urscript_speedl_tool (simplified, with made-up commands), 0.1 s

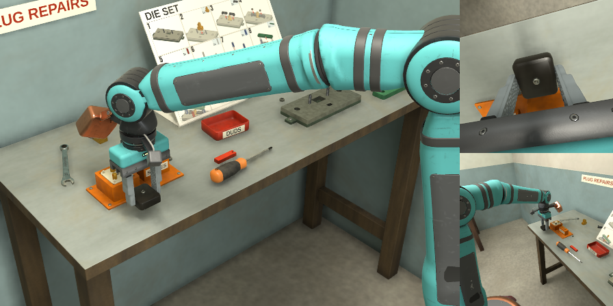R -172 750 1022, 0 100 0, -76 0 -65, 51. Base. Camera 801, 0 54 84, 100 0 0

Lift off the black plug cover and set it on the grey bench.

speedl(in_tool([-0.001, 0.001, 0.042, 0.00, 0.00, 0.00]), a=5)
rq_move(141)
set_base([0.000, 0.000, 0.00])
